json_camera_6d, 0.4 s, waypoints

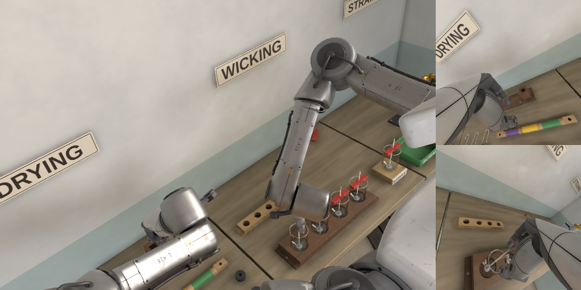R 232 215 1115, 14 75 65, 5 -66 75, 27, tips 14 21 134, 16 81 135, 7 47 80, -11 43 71. L -116 240 975, 14 75 64, 79 30 -53, 14, tips 15 -29 134, 16 -71 136, 7 -47 80, -11 -44 71. Base. Camera 1040, -14 -76 -64
{"right": {"position": [0.232, 0.215, 1.115], "rotation": [-0.989, 0.072, 0.131, 0.051, -0.662, 0.748], "gripper": 0.027, "thumb": [0.014, 0.021, 0.134], "index": [0.016, 0.081, 0.135], "middle": [0.007, 0.047, 0.080], "ring": [-0.011, 0.043, 0.071]}, "left": {"position": [-0.116, 0.240, 0.975], "rotation": [0.594, -0.583, 0.555, 0.792, 0.302, -0.531], "gripper": 0.014, "thumb": [0.015, -0.029, 0.134], "index": [0.016, -0.071, 0.136], "middle": [0.007, -0.047, 0.080], "ring": [-0.011, -0.044, 0.071]}, "base": [0.000, 0.000, 0.000]}

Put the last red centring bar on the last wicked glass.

{"right": {"position": [0.228, 0.164, 1.088], "rotation": [-0.989, 0.141, 0.051, -0.054, -0.650, 0.758], "gripper": 0.027, "thumb": [0.014, 0.021, 0.134], "index": [0.016, 0.080, 0.135], "middle": [0.007, 0.047, 0.080], "ring": [-0.011, 0.043, 0.071]}, "left": {"position": [-0.116, 0.240, 0.975], "rotation": [0.594, -0.582, 0.555, 0.792, 0.302, -0.531], "gripper": 0.014, "thumb": [0.014, -0.029, 0.134], "index": [0.017, -0.070, 0.135], "middle": [0.007, -0.047, 0.079], "ring": [-0.011, -0.044, 0.071]}, "base": [0.000, 0.000, 0.000]}
